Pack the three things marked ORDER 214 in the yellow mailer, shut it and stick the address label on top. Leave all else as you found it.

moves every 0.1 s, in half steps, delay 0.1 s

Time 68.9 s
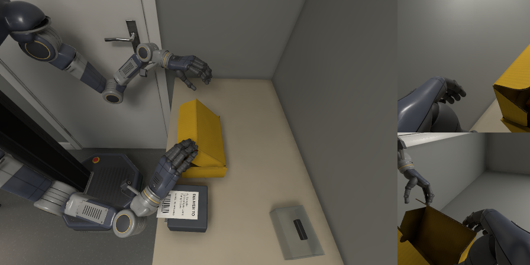C554 R497622316573526563506405531083t515501625i522598625m505600625r488599621l472595607e390655293 L507609386567570475440571537066t515494624i521413625m504412625r487412622l473410609e405647417

Rm499495500 L502488473506476530500
R503508497t500495499m499494500r500497500 L498492458506478530500
Rt501494499i499497500m499493500 L493496443503478530500
Rt501493499r500496500 L486498427503478530500
Rm500493500 L481500413503480530500
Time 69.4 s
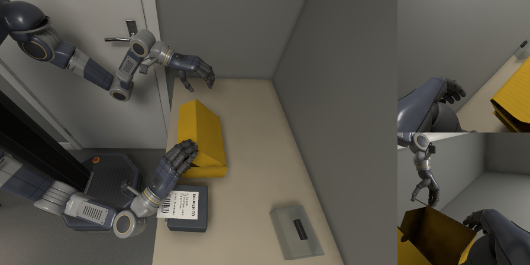C554 R497622316573526563507405531084t514500625i521598625m504600625r488600621l473597606e391655293 L506607378548587492416548524066t515494624i521413625m504412625r487412622l473410609e419637410

Rt501492499i500497501m500493501 L479502402501480530500
Rt501492499m500492501r499496501 L476504396499478531500
Rt502491499 L476504393499478531500
Rt501495499i500499500 L477508398501480530500t505499500
Rr500498501 L489524430499486528500t501499500
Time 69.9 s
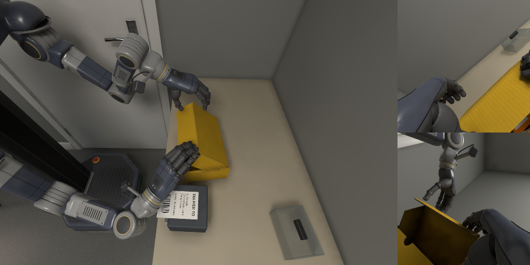C554 R498623315573526563507405531086t515495625i521596626m504597625r487597622l473597606e391655292 L500608352521598500402521506067t514494624i521413625m504412625r487412622l473410609e428622391

Ri500501500 L505538465498494524500
L509536489500498514500
Ri500501500r500499500 L503522497
R501506501t501496499m500497500 L499514501
Rt501496499m499499500
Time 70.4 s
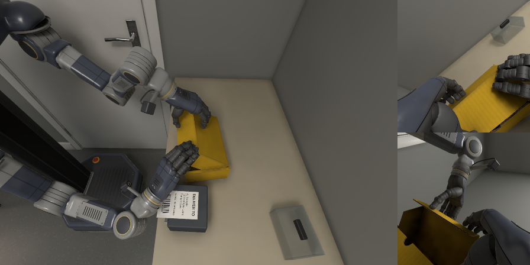C554 R497623315573526563507405531085t515496625i521597626m504594625r487596622l473597606e390655293 L499615341504600501400504498067t515494624i521412625m504412625r487412622l473410609e429616382

Rr500501500 Lm500501500
Rm499500501r500502500 Li500502500
Rm499501501 L499506501499500499500t500495500i500501500r500504500l500506501
L497512491499492487500t500487500m500500501r500512500l500514501
Rm499501500 L498518480501484477500r500512500l500513500
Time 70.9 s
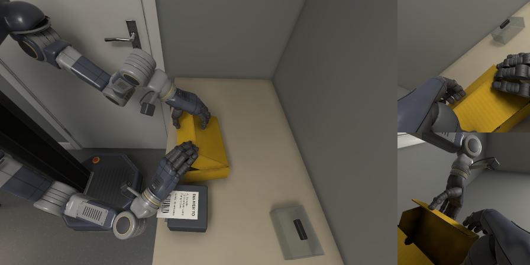C554 R498623315573526563507405531084t515497625i521597626m504596626r487598622l473597606e390655292 L499616341507600500400507497066t514493624i521412625m504413625r487414622l473413609e429617383

L496520482501486469500t501499500i500502500m500501500r500502500l500500499
Rt501495498 L496520490502492465500t502497500i500505500m500503499
Rt501494498m501501500 L496520496504498463500l500494500
L499518499504500466500t502494500i500506500m500504500r500501500l500500501
L500516500502500468500t501494500i500505500m500504500r500501500l500503500
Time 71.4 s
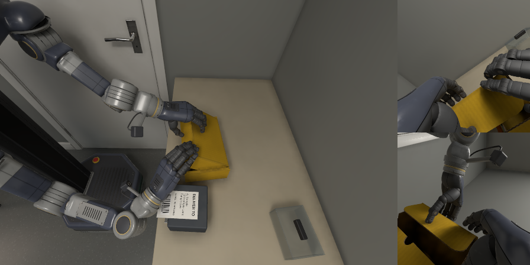C554 R498623315573527563508405531083t515498624i521597626m504596626r487598622l473597606e391655292 L499620338536593504407536489056t514486624i521416625m504415625r487418622l472417609e423628385

L500514500502500470500t501494500i500505500m500504500l500504500
L499514501502500473500t502494500i500504500m500503500r500501500l500504500
Rt501492499 L499514501502500476500i500505500m500503500l500503500
L500510500502502484500t502496500i500505500m500503500l500503500
Rt501492499 Lt502496500i500505500m500503500r500501500
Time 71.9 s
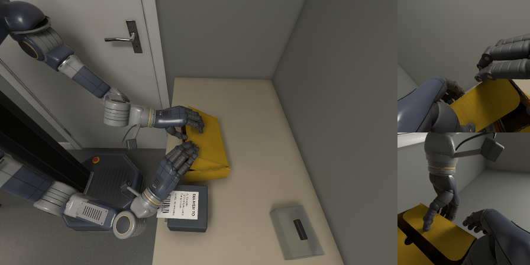C554 R498623315573527563508405531085t515497624i521597626m504597626r487598622l473597606e391655292 L500623338557582507419558490045t514481624i520421625m504420625r487420622l473422609e416637390

Rt501492498 Lt502495500m500503500l500502500
Lt502494499i500505500l500502500
Lm500503500r500501500l500502500
Rt500500499i500496500m500497499r500497499l500496502 L499504501t502496500i500504500m500502500
R500506500t500511500i500489500m500489500r500490499l500489503 L497508503502500496500t501499500i500501500m500501500l500499500
R500508500t500512500i500489500m500489500r500489500l500489503 L494512500502500490500t500501500i500499500m500499500r500499500l500498500
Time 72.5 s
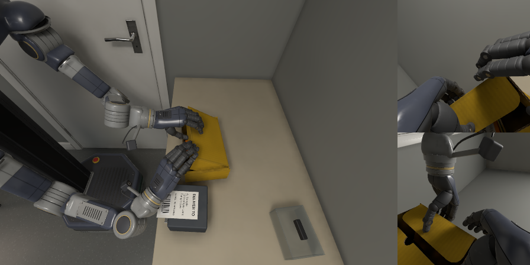C554 R498623315573527563508405531084t515497624i521596626m504596626r487597622l473596607e391655292 L500623338558581506420559490043t514480624i520422626m504421625r487421622l472425609e416638391

R499506499t499512500i500489500m500488500r500488500l500489501 L492518500503500486500t500502500i500498500m500497500r500497500l500496500e487516518
R497504500t500502500i501500500m500498500r500493500l499499499 L490522501503500483500i500498500m500498500r500499500
R497504500t500505500i500498500m500499500r500494500l499499498 L489522503500500489500
R497504500t500506500i500498500 L487518501499500499500t500501500
R499506499t500508500i500496500m500498500r500497500 L487514501498500516500
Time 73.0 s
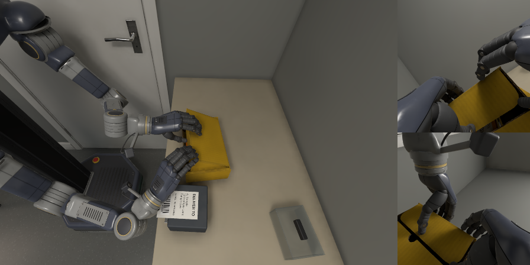C554 R498625315573527563508405531062t515508624i521585626m504585626r487582621l472583609e390655293 L499626337567573508427568491050t513482624i520417626m504417626r487418622l472422609e412642394

R500504494i500497500 L487512501498500530500t502499500i501500500m500501499r500501500l500498500
R501490475 L489512500496500537500t502494499i500504499m500504499r500501500
R500472450503502497500t500508499i500496499m500496499r500499500l500499500 L492510500495500538500t502488498i500507499m500505499r500502500l500499500
R493460443503512503500i500496499 L492508500496500537500t501494499i500505500m500504500
R484462451500522511500t500507499i500495499m500495499 L490508501496502534500t500508501i500505500m500505500r500503500l500499500
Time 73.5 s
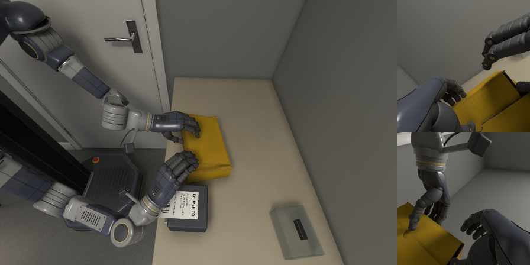C554 R498623309573527562509405531051t516515624i521581625m504582625r487579621l472582609e391654291 L496629337548588506413548489046t515478623i521417625m504416625r487418622l472420609e415638390

R485478476498516507500t499497500i500500501m500498500 L491504503497502520500i500504501
R493492496t499496501i500501501m500499501 L497500503498500507500i500504500m500506500
L500502503
L499500501500500500500i501503500m500505500
hold
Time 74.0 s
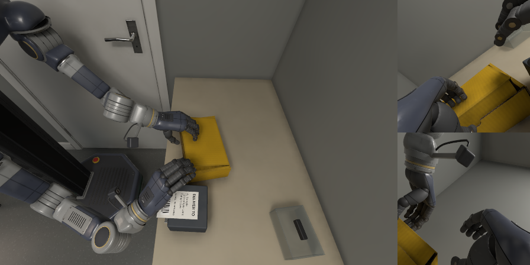C554 R496619302578531554517406530048t515516624i521578626m504578625r487579622l472581609e388655291 L494630337533594504406533489050t515485624i521421625m504420625r487421622l472419609e418635387

Lm501504500
hold
Li499500500
Li499499500
R499496501
R497492500499500501500 L499498501i500498500
R489488497498510507500 L496506501498500507500i500499500m500502499
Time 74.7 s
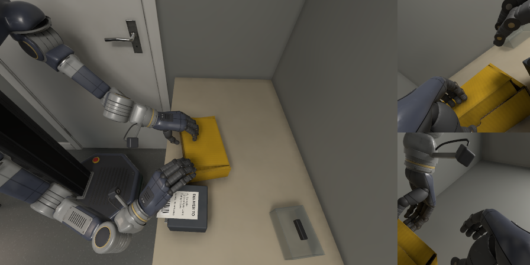C554 R496618302578531554517406530048t515515625i521578626m504578626r487579622l472581609e389655291 L494630337533594504406534489049t515485624i521422626m504421626r487421622l472419609e418635387

R478484491498524513500 L493516501498500516500
R465488486498532516500 L493522501497500517500
R457496483498534516500 L496520501498500513500
R450506482500534517500 L497516503500500508500
R443516480502534517500 L499512501498500504500
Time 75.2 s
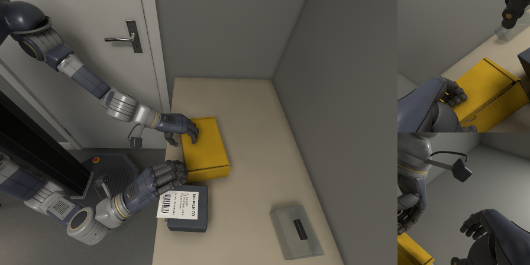C554 R490617298584541536534409526048t515515625i521578626m504578626r487579622l472581609e378658295 L493634337523597503403524489049t515485624i521421626m504421625r487421622l472419609e418634386

R438526478502534517500 L499508501498500504500
R436532476502532517500
R434538474502532517500
R431542474502534517500 Lm499502500
R438538478502528514500
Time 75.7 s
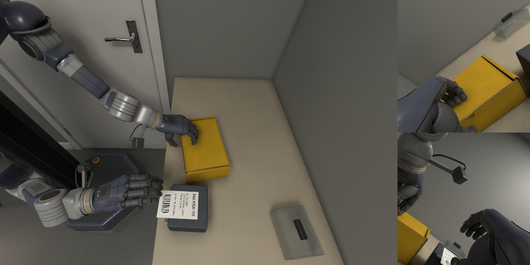C554 R473625290583555510554416509048t515515625i521578626m504578626r487579622l472581609e356658306 L493635337521598502403521489049t515485624i521421626m504421625r487421622l472419609e418634386

R451530483503522511500
R471518489501514507500 Li501500500m500502501
R489508497
hold
hold
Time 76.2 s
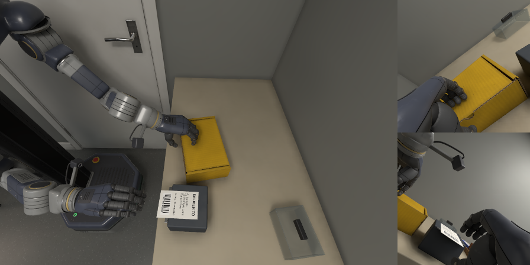C554 R462632285579562496561421498048t515515625i521578626m504578626r487579622l472581609e341654313 L493635336521598502403521489049t515485624i521421626m504421625r487421622l472419609e418634386

hold
Li499500500
hold
R500500500
Lm501501501
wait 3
R511502500t500506500i500494500m500495500r500495500l500494500 L499502501t500495500i500505500m500506500r500505500l500505500
R524506499 L499496501
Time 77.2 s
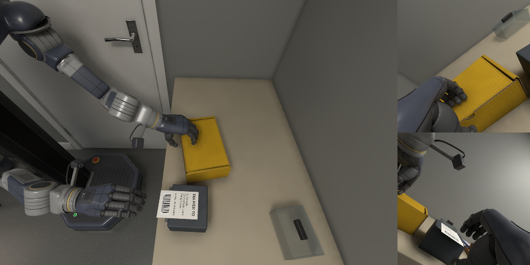C554 R462632285579562497562421498048t515515625i521578626m504578626r487579622l472581609e342654313 L493635337521598502403521489049t515485624i521421626m504421626r487421622l472419609e418634386

R537510501i500494500m500495500r500495500l500494500 L499484501500504500500t500495500i500505500r500506500l500505500
R544512500t500505500i500494500m500494500r500495500l500494500 L498470504500510500500t500496500i500505500m500505500r500504500l500504500
R540508498t500505500i500494500m500495500r500495500l500494500 L501458507500522500500i500503499m500501499
R533504499501498499500i500494500m500494500r500495500l501494500 L503456509499530501500t500492499i500505499m500503499
R528504501t500505500i500494500m500494500r500495500l501495500 L508466520498534504500t500499500i500502500m500501500
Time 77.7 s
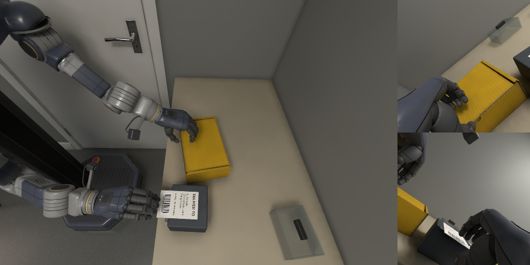C554 R473635284579562497562421498030t515524625i521568626m504569626r487570622l472570609e350657308 L493629337521598500402521501035t515479624i521429625m504428625r487428622l472426609e420632387

R525502501t500505500i500494500m500494500r500495500l500495500 L515476533500534506500t500495499i500503500m500502500
R521500502t500505500i500494500m500494500r500495500l500495500 L521486543500534506500t500502500i500498500m500499500
R517498500t500505500i500494500m500494500r500495500l500495500 L524492546500534506500
R510496502t500505500i500494500m500494500r500495500l500495500 L524494549501534507500
R501494501t500506500i500494500m500494500r500495500l500495500 L524494549500534508500
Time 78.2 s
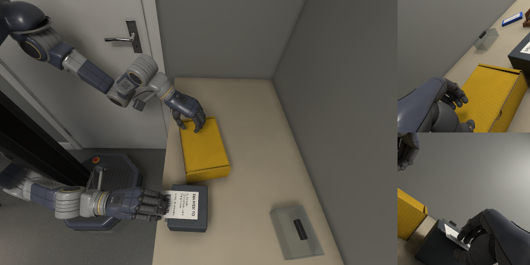C554 R480635284579561498561421498014t515531625i521559626m504560626r487563622l472563609e356658305 L499624347514599495407515532033t515476624i521429625m504429625r487428622l472426609e423630394

Rt500506500i500493500m500494500r500495500l500495500 L524496549500534508500
R497498500t500506500i500494500m500494500r500495500l500495500 L525494550500532506500
Rt500506499i500498499m500495499r500495500l500495500 L524494549501532507500
Rt500504499i500496499m500498499r500493500l500494500 L526496547501534507500
Rt500508497i499493497m500496497r500491500l500493500 L527496546501534507500
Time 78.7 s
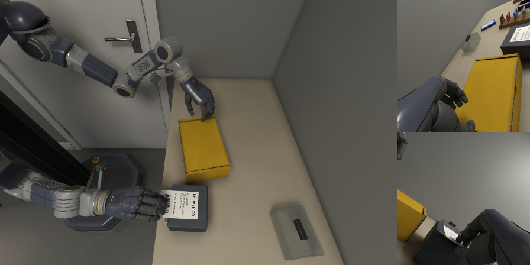C554 R479634285579561498561421498004t515536625i521554627m504555627r487555622l472555609e357659305 L505623360504600492421508560034t515477624i521428625m504428625r487428622l472426609e429624402

Rt501509497 L524496546500532506500
Rr500498499 L519494537498526504500
Rt501510497m500498499r501497499 L512496527500520503500
Rt501511497i500495498 L505496514501510501500
Rt501512497i500494498
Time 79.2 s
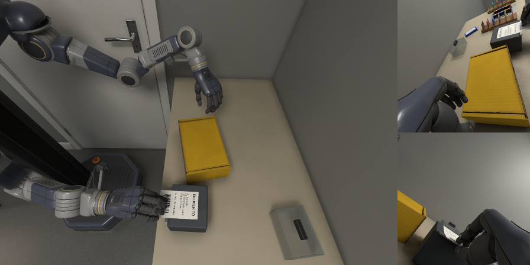C554 R480634285579561498561421498001t515536625i521552626m504553625r487550622l472549609e357659305 L511622370497600492438505578034t515477624i521428625m504428625r487428622l472426609e435613408

Rt501513496r501497498 L499498499500500500500
Rt501513495i499493497m500498499r501496498
hold
R499504501t501514495i499491496m500497499
R497496500
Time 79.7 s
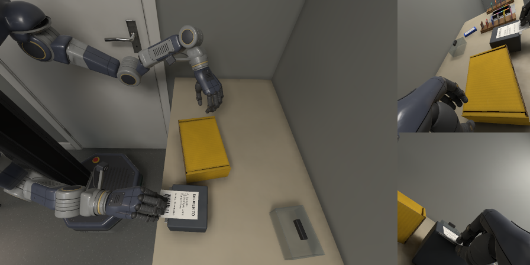C554 R480634285580561497560420498000t515538624i521552626m504553625r488550622l472549609e357659305 L511622370497600492438504578034t515477624i521428625m504428625r487428622l472426609e435613408

R494482500
R492458500
R487434501 L496498501
R486420502i500495498r500499499
R489414505
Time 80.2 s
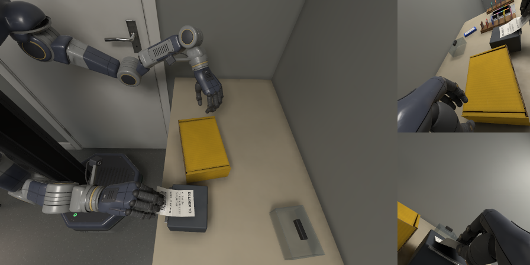C554 R478623285579561498561421498000t514539624i521548625m504553625r488547621l472549609e361659303 L511622370497600492438504578034t515477624i521428625m504428625r487428622l472426609e435613408

R502420526500498500500
R517432550500494500500
R533460573499492499500
R546488586500490497500
R553504593500490497500
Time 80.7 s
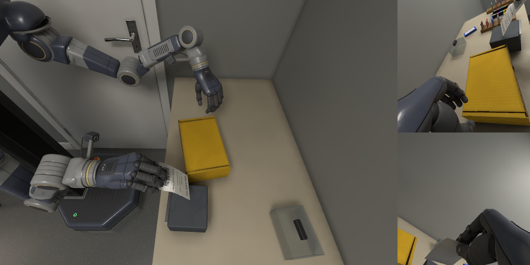C554 R483607297579561501561421501000t515539624i522548625m504553625r488547620l472549609e378658296 L511622370497600492438504578034t515477624i521428625m504428625r487428622l472426609e435613408

R554508592500490497500
R554510592500488497500
R553510593500488497500
R551508592500490497500
R551508589500490497500e545484510
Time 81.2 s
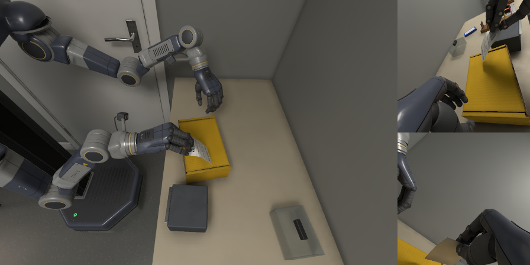C554 R499610323580560509559420507000t515539624i522548625m504553625r488547620l472549609e389656298 L511622370497600492438504578034t515477624i521428625m504428625r487428622l472426609e435613408

R543506575500492497500
R531506553500494497500
R515502530501496499500
Rt503513495i499496498m501496498
hold
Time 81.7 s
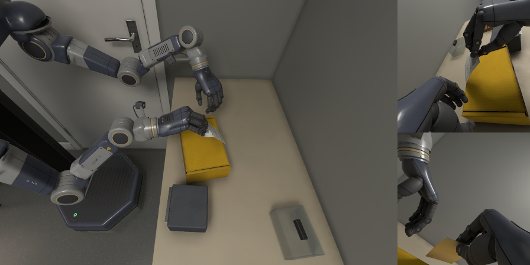C554 R508611339580558514558419510000t515539624i522548625m504553625r488547620l472549609e398652301 L511622370497600492438504578034t515477624i521428625m504428625r487428622l472426609e435613408

hold
hold
hold
hold
R497498497
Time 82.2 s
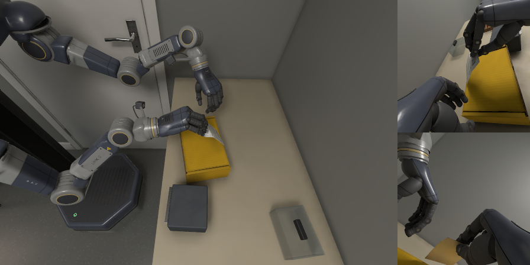C554 R508611339580558514558419510000t515539624i521548625m505552625r488547620l472549609e398652301 L511622370497600492438504578034t515477624i521428625m504428625r487428622l472426609e435613408

hold
hold
hold
R496510501
R493520501499500499500
R489528500
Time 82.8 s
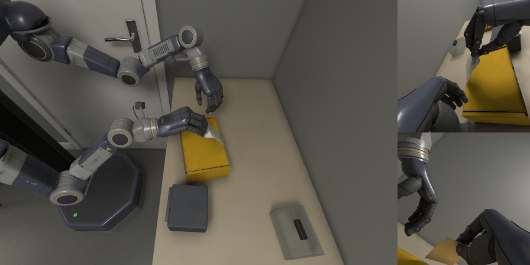C554 R508612338580558514558419510000t515539624i521548625m505552625r488547620l472549609e397652301 L511622370497600492438504578034t515477624i521428625m504428625r487428622l472426609e435613408

R484530498500500500500 L499498496
R482526498500498503500 L502502479
R480524497498500507500 L505504456
R480524497498500510500 L509506434
R482522498498500510500 L512508417
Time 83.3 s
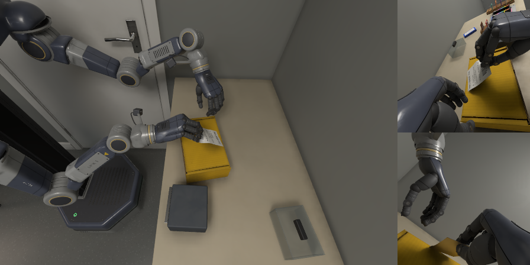C554 R504620338579560514559420511000t515539624i521548625m505552625r488547620l472549609e390655300 L512623365497600492438504578034t515477624i521428625m504428625r487428622l472426609e435612405

R486524497498500510500 L512512411
R487526498498500513500 L511514415
R490524498498500513500 L506522434
R492520500497500511500 L501530458
R494516500497500508500t504513495 L496530479
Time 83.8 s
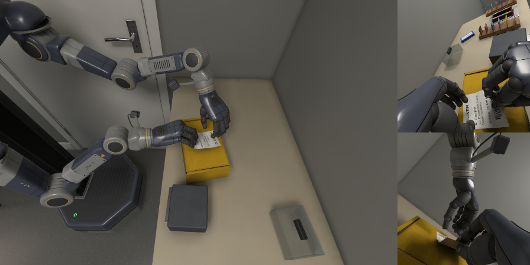C554 R500627337572569513567427512000t515539624i521549625m505552625r488547620l472549609e387656300 L516627343497600492438504578034t515477624i521428625m504428625r487428622l472426609e436606394

R496510501500500506500 L495526491
L496522496
L499516499
R500502500m500498499 L499516501m500499501
R500502500 L497518503t500497500
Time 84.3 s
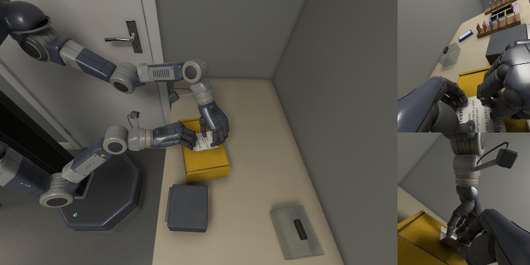C554 R499630337568572512571430513000t516539624i521549625m505552625r488548621l472549609e387656300 L515633340498600492438505578033t515477624i521428625m504430624r487428622l472426609e435609392

L497520503t500492499i500502500m500499501
Lt501488498i500505500m500501501
Lt501487497i500505499
Rt502513496r500497499 Lt500493499
Rt502510497i499497499m500499500r500498499 Lt500501500i501500500
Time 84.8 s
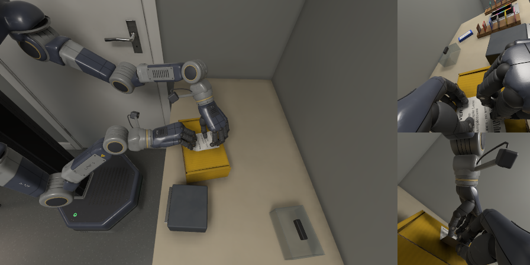C554 R499630337569572512571430512000t516539624i521549625m505552625r488549621l472549609e387656300 L515633340498600491438506578023t516470623i521432625m505431624r487428622l472426609e435609392

R503500500498500504500t501503499i500499500r500499500 L496516504504500504500t499511502i500495501m499497502
R506500500497500508500t500499500i500501500m500501500r500501500l500501500 L496516504507500507500t499514502m499496502
R506500500497500508500t500498500i500502501m500502500r500502500l500503500 Lt499514503m499496503
Rt500497500i500503501m500504500r500504500l500504500 L497516506504500504500t499512502m500495503
Rt500496500i500505501m500505500r500505500l499505500 Lt499511502
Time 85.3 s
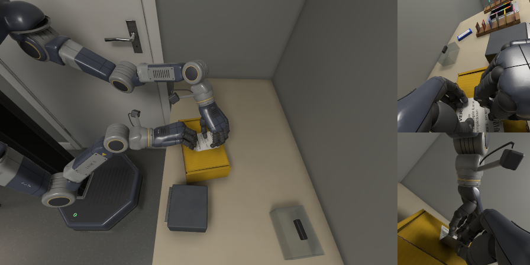C554 R500630337565575512574434514000t516538624i521550625m505553625r487550622l472550609e390655300 L515633339497600493438503578029t515474623i521429625m504431624r487428622l472426609e435607391

Rt500486500i500519500m500512500r500516500l500518500 Lt499510502m500494503
Rt499474500i500525500m500518500r500520501l500523500 L499500501500500500500t499510501m500493503
Rt500467499i500525499m500520501r501521500l501525500 Lt499509501
Rt500470498i500516499m500516501l501514500 Lt500503500m500494502
Rt500471497r500510499l501508500 Lt501495499
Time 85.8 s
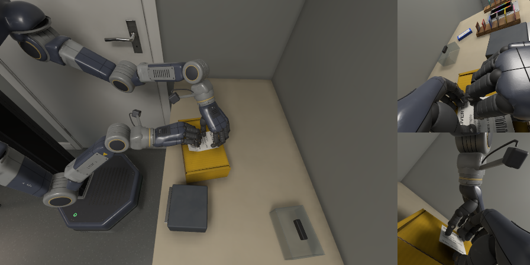C554 R501630337565575511574434514035t515523623i521573626m504572625r487571622l472574609e391655300 L516633339497600494438503578041t514485625i521429625m504429626r487428622l472426609e436607391

Rt500474497l500504500 Lt501493499
Rt497478498
Rt500479499l500501500
Rt498480499 Lt500498500m499497500
R497516500498500504500t500481499 Lm499498500
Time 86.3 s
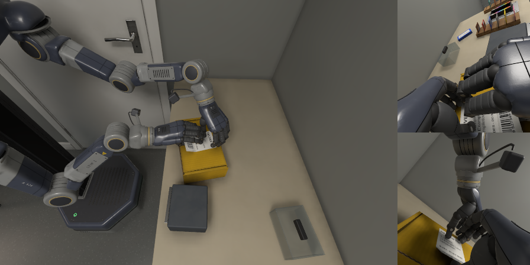C554 R500628337566574512573433513054t515511622i521580626m504580626r487581621l472583609e391655300 L516632339497600494438503578036t515479624i521429625m504427626r487428622l472426609e435607391

R499520501498500507500t504483498 L498506504503500503500
R499520501498500513500t503484498 L500506506505500506500m500499500
R501518501498500516500t503487498 L500506506505500506500
R504512504497500514500t503487499 L498506504505500506500m500500501
R505510506497500514500t502487499 L497506506505500506500m500501501
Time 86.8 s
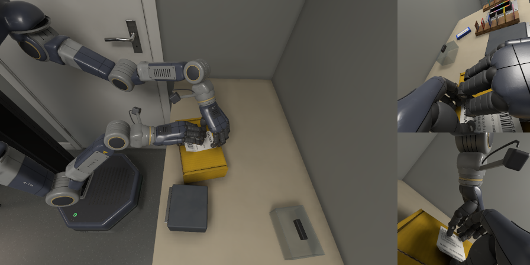C554 R500629337561579511578438514053t517513622i521580626m504580626r487581621l472583609e394654300 L516633339495600496438500579035t515478624i521429625m504426625r487428622l472426609e436605390

R505508506498500516500t501488500 L497506506505500506500
R503506506498498516500
R500504506497498514500t501489500 Lm499502500
R497504503495500515500 Lm499502500
R494504503495500515500 Lm499503500
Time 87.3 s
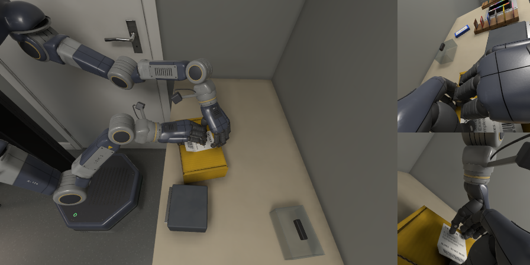C554 R502629337550586510585449515057t517509621i521580626m504580626r487581621l472583609e402650301 L516632339493600498438497579035t515478624i521429625m504426625r487428622l472426609e437601389

R490504501497500514500
R486504500498500513500t499494500
R482502498498500510500 Lm500502501
R480502497t499496500
R479504498500500503500t499498500
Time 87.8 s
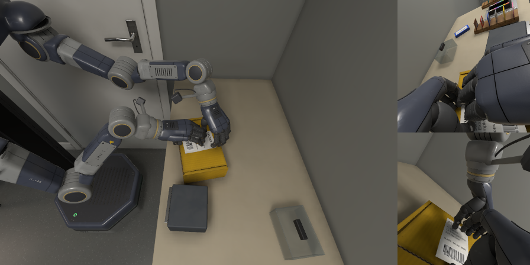C554 R499630337539592507590461516062t517504621i521580626m504580626r487581621l472583609e406647301 L516632339492600498438497579034t515478624i521429625m503428625r487428622l472426609e437602389

R480506497t498509502
R482508498500500497500t498513503
R482514498500500494500t499512502 Lm501502500
R482520498500500494500t499505501
R482524498500500494500
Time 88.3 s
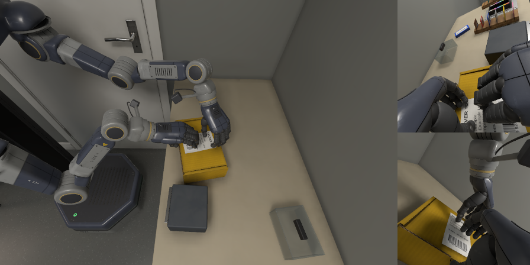C554 R494632336539592507590460516054t515512624i521580626m504580626r487581621l472583609e401651301 L516632339493600498438497579034t515478624i521429625m504429625r487428622l472426609e437601389

R482526498502500493500
R484528498502500493500 Lm500501501
R489528500
R492532500500500500500m499497499 L496508504m499500501
R496530501m499494499
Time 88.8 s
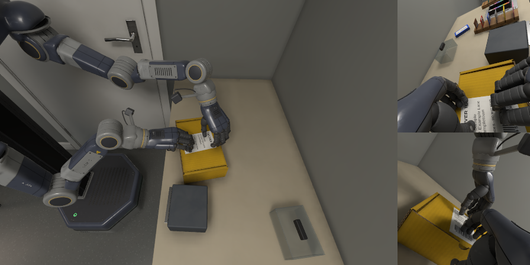C554 R490638335546588508587453516056t515513624i521582626m504585626r487581621l472583609e390655300 L516632339493600498438497579033t515478624i521429625m504430626r487428622l472426609e437601390

Rm500491499 L498508504503500503500
Ri500494499m500489499 L498508504m500499500
Ri501493499m500487499
Rm500486499
Rt500496500i501496500m500489500r500504500l500504500 Lt500505500i500495500m500493501r500495500l500495500
R499518501 L498500504t500513500i500487500m500484501r500487500l501489500
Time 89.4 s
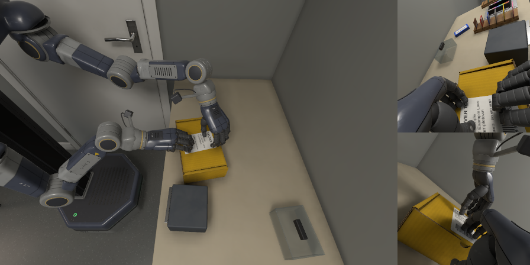C554 R490638335549587509586451516058t515513624i521584625m504587625r487581621l472583609e388656300 L515632339492600499438496579033t515478624i521429625m504429625r487428622l472426609e437601389

R499508501i500497501m500489500 L498492504m500481500
R497488500i500497501m500488500 L499478501m500482500
R490466493 L496462504m500493500l499496500
R480446470500496503500i500501500 L482444519500496497500m500503500
R473438443500492500500i500503500m500505500 L469438537497490494500m500506500
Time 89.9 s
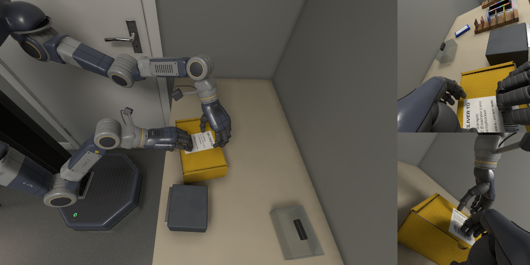C554 R489635335545589508587454516055t515509624i521581626m504577625r487585621l472587609e392655300 L516628340491600499438495578062t515490624i521416625m504409625r487415622l473415609e437599389

R477452426500490503500m500508500 L455458554497486494500
R481468419500490503500m500508500 L449480565499484493500
R483474409500490503500 L444490572497482491500m500501500
R481476405500488503500 L441490578496480493500
R484478419499490501500 L438490580497478494500
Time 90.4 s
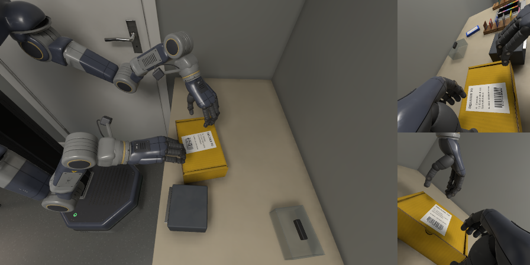C554 R483624314543589512586455523060t515509624i521584626m504584625r487585621l472587609e396653294 L504618355499600496428502570060t515491624i521416625m504415625r487415622l472413609e433616400

R486482439499492501500 L438488580499480493500
R491490464 L440488579497480491500
L441490578497480491500
R499498501500500500500 L450492567497484494500
L462492550499488496500
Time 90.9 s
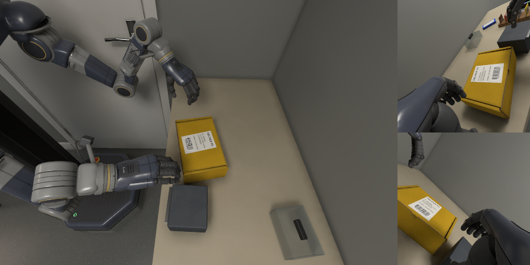C554 R480620300541590514585456529060t515509624i521584626m504584625r487585621l472587609e398651289 L489615376509599494416511554060t515491624i521416625m504415625r487415622l472413609e424631410

L477496528499492499500
L491498511
L497500503501500501500
hold
hold
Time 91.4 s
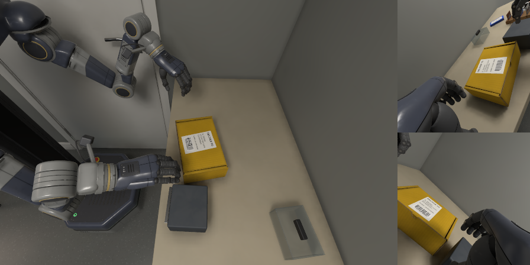C554 R481620300541590514585456529060t515509624i521584626m504584625r487585621l472587609e399651289 L483614383512599494413513548060t515491624i521416625m504415625r487415622l472413609e422634412

hold
hold
hold
hold
hold
